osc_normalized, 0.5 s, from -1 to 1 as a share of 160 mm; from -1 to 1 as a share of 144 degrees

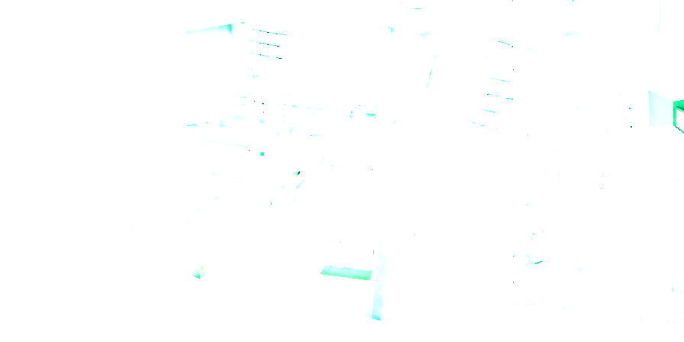R 431 -89 179, 0 0 -100, 0 -100 0, 128. L 586 177 49, 0 0 -100, -89 -45 0, 21. Base. Camera -231 837 403, 73 -58 -36, -62 -79 1

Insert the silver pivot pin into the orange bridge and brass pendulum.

[0.000, 0.000, 0.000, 0.000, 0.000, 0.000, -1.00, -0.001, 0.001, -0.002, -0.002, -0.002, 0.000, 0.89, 0.000, 0.000, 0.000]
